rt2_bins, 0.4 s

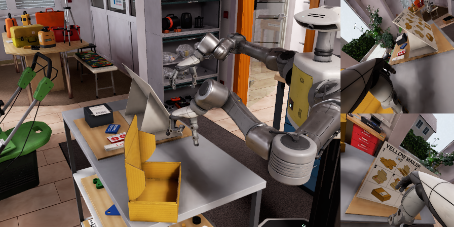R 578 -236 205, 6 1 -100, 99 14 6, 74, tips 11 6 134, 26 97 136, 7 96 135, -11 43 71. L 590 170 145, 6 -4 -100, -86 50 -7, 73, tips 9 10 133, 17 -112 134, 6 -47 80, -11 -43 71. Base. Camera 600 1233 692, 3 -92 -39, -100 -2 -2

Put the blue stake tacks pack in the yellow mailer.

0 130 122 126 129 128 128 71 128 128 128 128 128 128 128 128 128 128 128 128 129 123 128 129 128 128 75 128 128 128 128 128 128 128 128 128 128 128 128 169 73 133
